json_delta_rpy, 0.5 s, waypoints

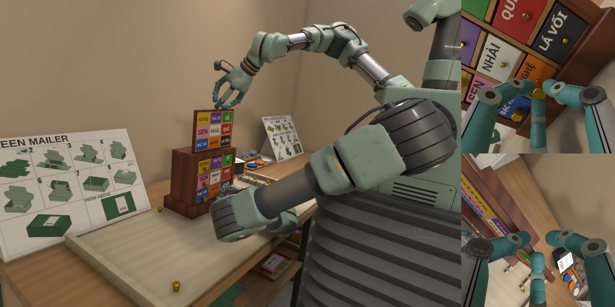R 614 -27 387, 65 0 -76, 37 -87 32, 22, tips 0 -19 146, 17 9 146, -17 9 147. L 554 -5 73, 100 -1 0, 0 -87 -50, 11, tips 0 14 146, 11 -6 146, -12 -6 146. Base. Camera 15 739 456, 56 -80 -24, -80 -59 9

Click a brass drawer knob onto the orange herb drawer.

{"right": {"position": {"x": 0.6, "y": 1.0, "z": -9.3}, "rotation": {"roll": -0.3, "pitch": 0.6, "yaw": 0.2}, "grip": 0.22, "thumb": {"thumb_x": 0.0, "thumb_y": -9.0, "thumb_z": 2.0}, "index": {"index_x": 0.4, "index_y": 0.1, "index_z": 0.1}, "middle": {"middle_x": -4.9, "middle_y": 1.0, "middle_z": 2.0}}, "left": {"position": {"x": 12.1, "y": 0.4, "z": 0.5}, "rotation": {"roll": 0.0, "pitch": 0.1, "yaw": 0.0}, "grip": 0.00, "thumb": {"thumb_x": 0.0, "thumb_y": -11.5, "thumb_z": -6.0}, "index": {"index_x": -14.0, "index_y": 8.8, "index_z": -9.0}, "middle": {"middle_x": 14.1, "middle_y": 8.7, "middle_z": -8.9}}, "base": {"forward": 0.3, "left": 0.4, "turn_left": 0.0}}
